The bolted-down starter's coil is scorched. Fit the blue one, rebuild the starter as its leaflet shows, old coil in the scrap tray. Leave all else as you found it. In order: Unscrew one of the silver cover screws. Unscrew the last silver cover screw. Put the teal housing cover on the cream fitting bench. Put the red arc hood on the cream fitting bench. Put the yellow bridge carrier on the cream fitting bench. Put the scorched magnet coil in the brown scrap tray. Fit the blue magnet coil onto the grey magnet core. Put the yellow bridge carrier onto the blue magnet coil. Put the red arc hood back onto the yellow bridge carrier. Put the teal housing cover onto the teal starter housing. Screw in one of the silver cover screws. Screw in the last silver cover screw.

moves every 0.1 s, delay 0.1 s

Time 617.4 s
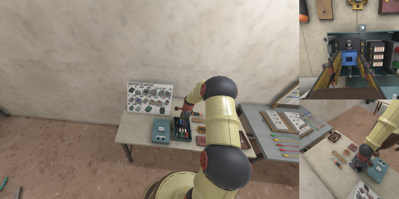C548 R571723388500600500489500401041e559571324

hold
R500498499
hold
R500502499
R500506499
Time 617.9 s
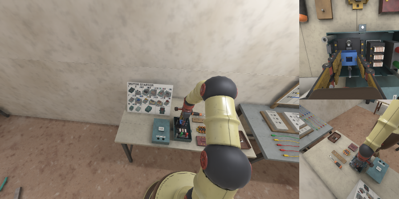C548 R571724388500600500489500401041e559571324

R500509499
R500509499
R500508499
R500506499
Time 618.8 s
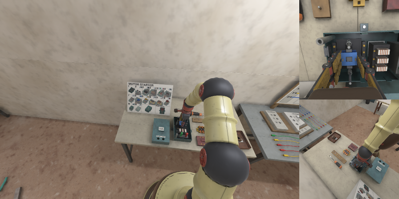C548 R571729388500600500489500401041e560575327

hold
hold
hold
hold
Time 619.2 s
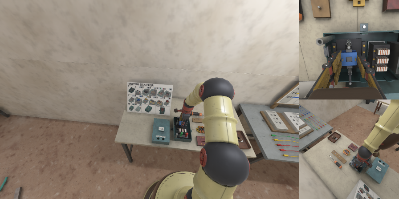C548 R571729388500600500489500401046e560575327

hold
hold
R500495499
R500490499
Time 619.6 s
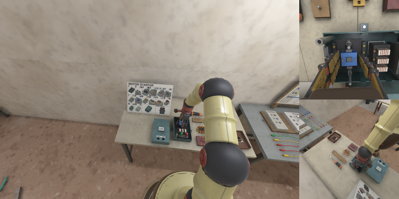C548 R571729388500600500489500401054e560575326

R500481499
R500472499
R500469499
R500473499
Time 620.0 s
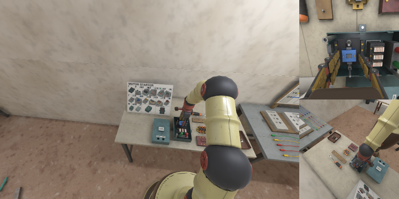C548 R571720388500600501489501401054e559569322

R500483499
R500492500
hold
hold
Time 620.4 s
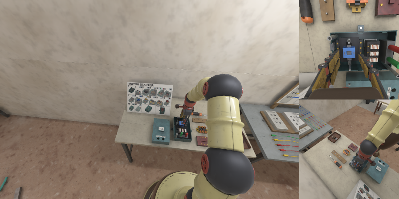C548 R571716388500600500489500401054e559567320

hold
R500491498500500500540
R501483498500499500540
R508470497500491500540
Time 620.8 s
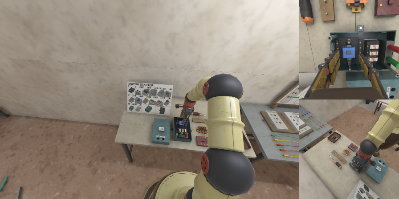C548 R571713388500600500490500401054e558565319

R518463493500480500540
R538469489500467500540
R555483484500457500540
R565496480499451501540
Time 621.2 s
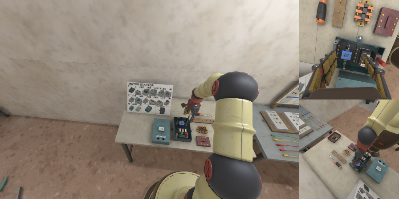C548 R585702385500600501531501405080e564559312

R567501480499450500500
R563513481500449500500
R555527483500449499500
R538540487500454499500
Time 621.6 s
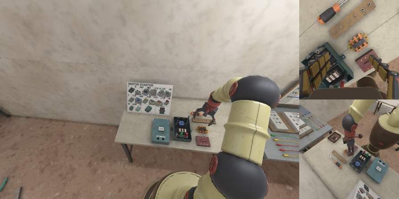C548 R610707377498600500586502449112e577563311

R520544493500461499500
R506537497500473498500
R500525499501486498500
R498514499501495499500
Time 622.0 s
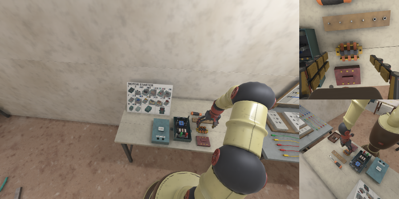C548 R615723375499600500599501488112e583572316

R499508498
R500503499
R500500500
hold
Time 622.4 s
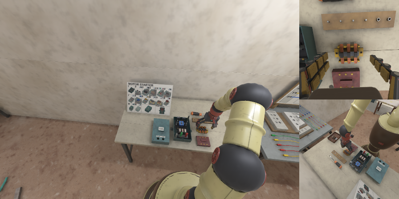C548 R616725375499600500599501489112e584574317

hold
R498504500
R498510500
R499519499500500499500
R499523500
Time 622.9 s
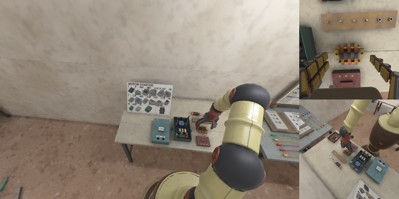C548 R615728376499600500599501489112e585577320

R499522499
R499515499
R499508498
R499504499
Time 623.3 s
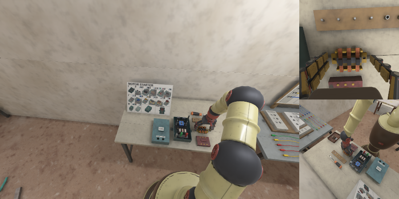C548 R615737375500600500599500489112e586582322

R499502499
hold
hold
hold
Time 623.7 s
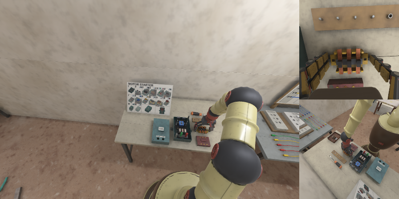C548 R615738375500600500599500489112e586583322

R500498499500500500474
hold
R499498499
hold
hold
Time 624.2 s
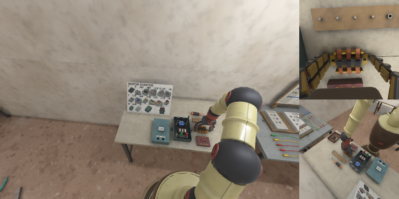C548 R615738375500600500599500489111e586583323

hold
hold
hold
hold
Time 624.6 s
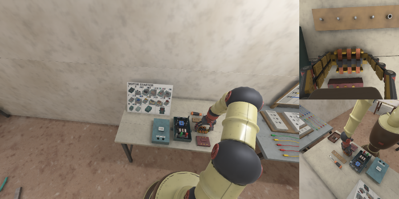C548 R615738376500600500599500489098e586582323

hold
hold
hold
R500494499
R500485499
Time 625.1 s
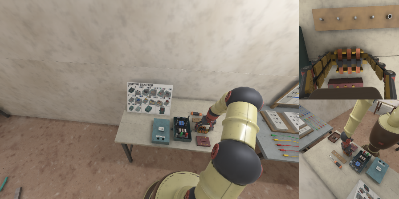C548 R615738376500600500599500489097e586582323

R500468499
R499452499
R497437499
R492432501
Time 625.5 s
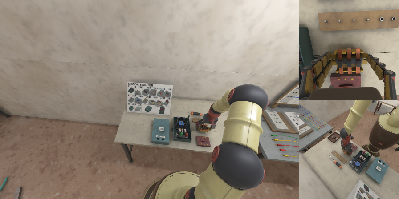C548 R615725375500600500599500489097e582571315

R476440507
R456456512
R441476516
R434490518500499501500
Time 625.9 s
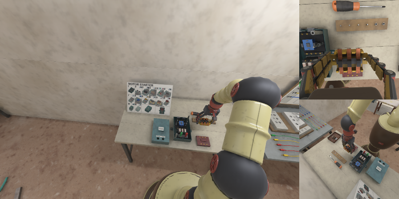C548 R603703379501600500599499488097e570560311

R432499518500499501500
R435503517
R447512513
R463521508
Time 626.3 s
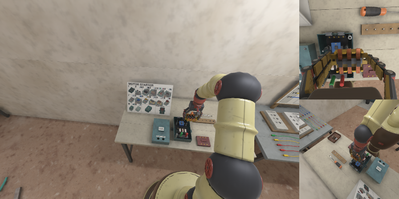C548 R578704386501600500599499489097e560560315

R481522504
R494518501
R500510500
R501506498
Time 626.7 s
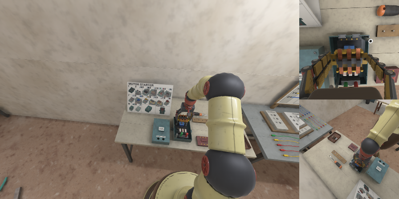C548 R571713388500600500599500489097e558565319

R500501499
hold
hold
R500498499
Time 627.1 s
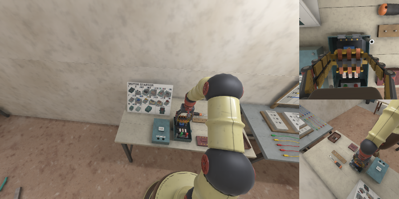C548 R571714388500600500599500489097e558566319

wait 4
R500498499
hold
hold
R501501499
R501504498500501500500
R501505498
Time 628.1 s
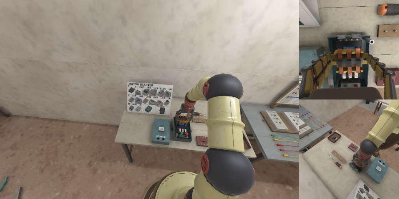C548 R571715388500600500599500489097e559567320

R500504499
hold
R500499499
hold
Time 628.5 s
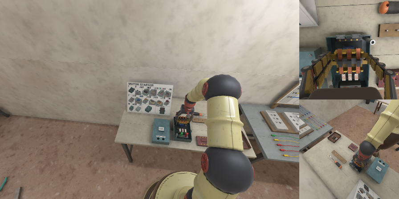C548 R571718388500600500599500488097e559567321

hold
R500503499
R500509499
R499514499
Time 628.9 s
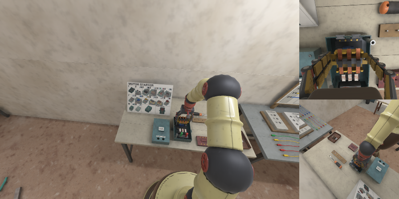C548 R571720388500600500599500488097e559569322

R500514499
R500512499
R500509498
R500504499
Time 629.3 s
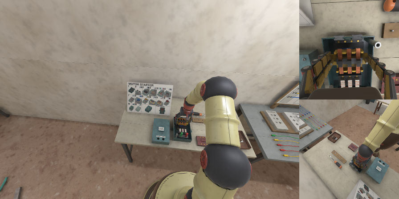C548 R571726388500600500599500488097e559573325

hold
hold
R500500499500500500511
hold
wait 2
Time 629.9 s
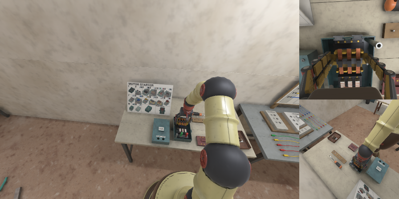C548 R571726388500600500599500488097e560573325

hold
hold
hold
hold
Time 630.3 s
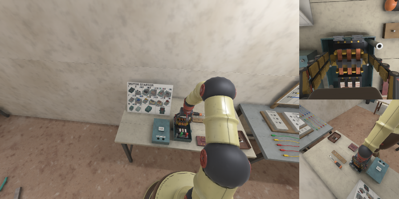C548 R571726388500600500599500488108e560573325

hold
hold
R499492499
R499483499
R500467499
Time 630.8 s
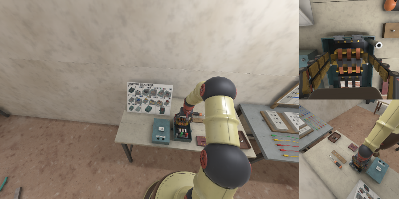C548 R571724388500600500599500488108e559571324

R502454496500502500500
R512449488500515500500
R524454475500530500500
R538471462500541500500
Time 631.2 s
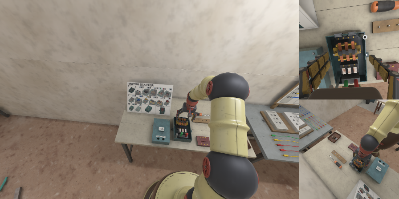C548 R576705383500600501595500469108e560559312

R547487454499546500500
R551498449499548500500
R551501449499549500500
R549507450499549500500
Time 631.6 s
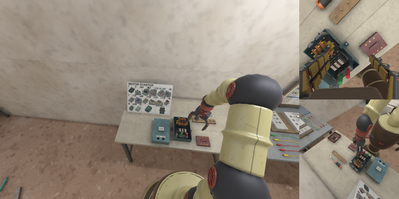C548 R595703365499600501555501417108e568553301

R545516454499547500500
R532528466499542499500
R518535480499534499500
R506532492498521499500
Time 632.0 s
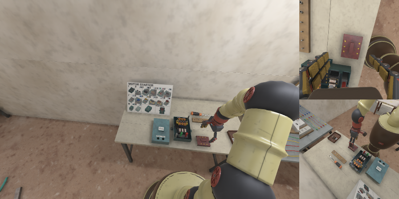C548 R609713351499600501498501400108e577557300

R501522498499510499500
R499512499
R499507497
hold
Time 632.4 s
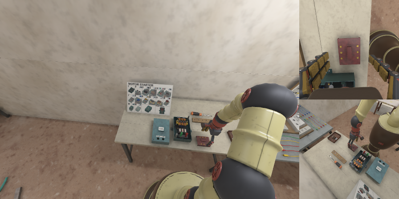C548 R609720350499600500489500401108e580562303

hold
hold
R499499500
hold
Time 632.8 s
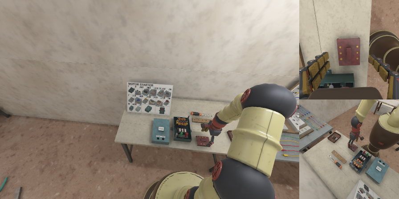C548 R609721350500600500490500401108e580562303

hold
R499498499
R498498499
hold
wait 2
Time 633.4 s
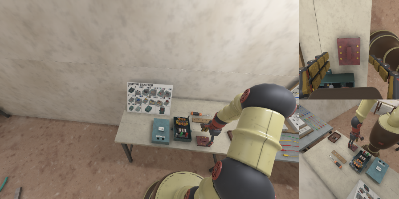C548 R609721350500600500490500401108e580562303

R499501499500500500460
R499504499500500500460
R499506499500500500460
R499506499
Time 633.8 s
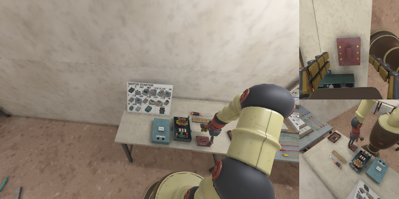C548 R609722350500600500490500401107e581563304

R499506499500500499460
R499506499500500499460
R499506499501500500460
R500505499501500500460
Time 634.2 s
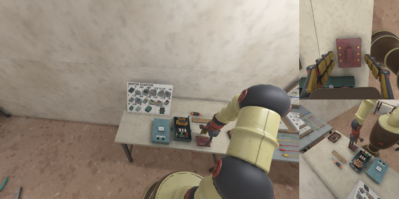C548 R609726350500600500490500401076e581565306

R500505499500500500460
R499505499500500500460
R499506499500500500467
R499506498
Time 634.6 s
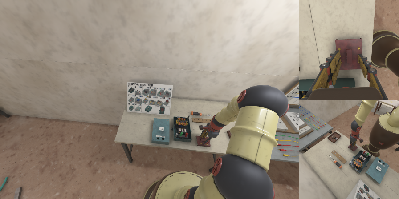C548 R609729350500600500490500401040e582567307

R499505499
R499504499
hold
R499500499
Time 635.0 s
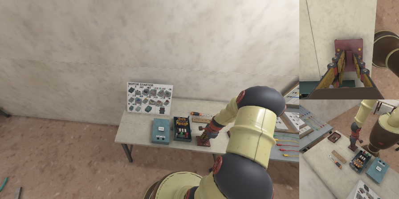C548 R609731350500600500490500401025e583569308

hold
hold
R499499499500500500482
hold
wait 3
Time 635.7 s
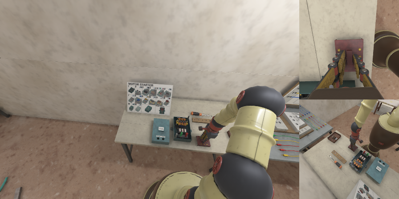C548 R609731351500600500490500401017e583569309

hold
hold
hold
hold
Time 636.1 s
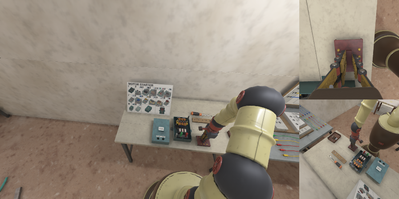C548 R609731350500600500490500401015e583569308

hold
R499493499
R499485499
R500471499
R500458499
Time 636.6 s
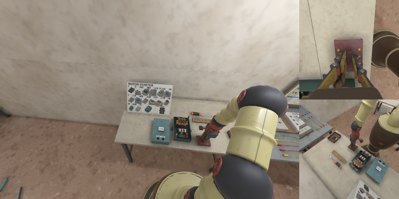C548 R609726350500600500490500401015e581565305

R499445500
R496439503
R485443514
R473454526
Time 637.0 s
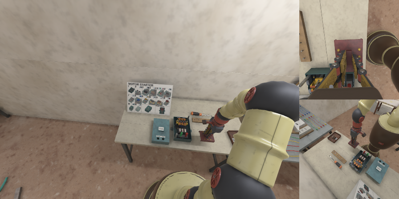C548 R607703353500600501490501401015e573552296

R461473538
R454488545
R451497547
R452499546
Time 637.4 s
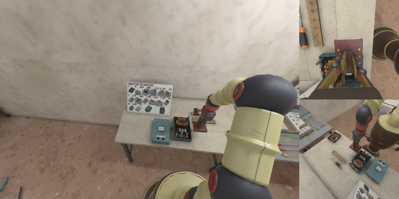C548 R590696369501600499490499401015e564552301

R453501544501501501500
R456505542
R466515531
R479523519
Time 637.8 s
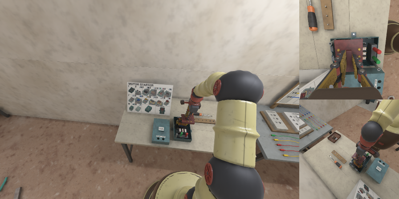C548 R573699386500600499489499401015e558557312

R490523508
R497516502
R500510499
R501506499
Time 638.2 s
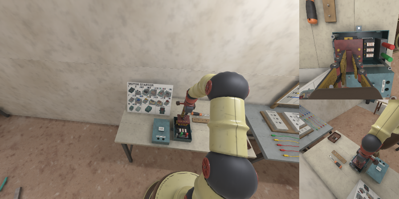C548 R571707388500600500489500401015e558562316

R500502499
hold
hold
hold
hold
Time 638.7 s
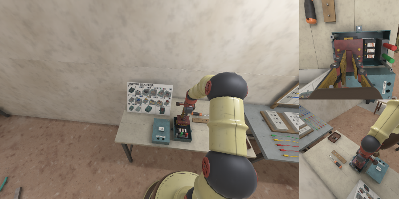C548 R571708388500600500489500401015e558562317

hold
R501498499
hold
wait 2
R500502500
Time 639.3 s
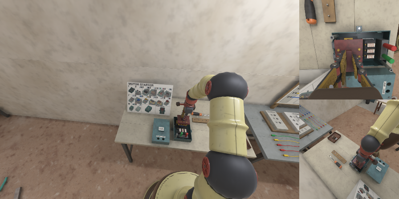C548 R571708388500600500489500401015e558562317

R499505500
R499508499
R500508499
R500508498
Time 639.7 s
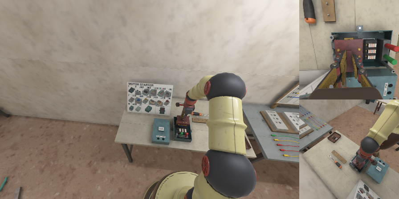C548 R571712388500600500489500401015e558564318

R500508499
R500508499
R500509499
R500509499
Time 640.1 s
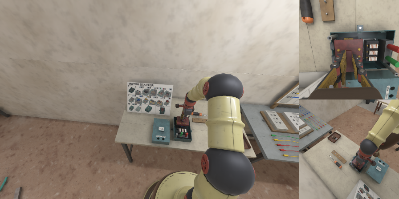C548 R571714389500600500489500401015e559566320

R500511499
R500512499
hold
hold
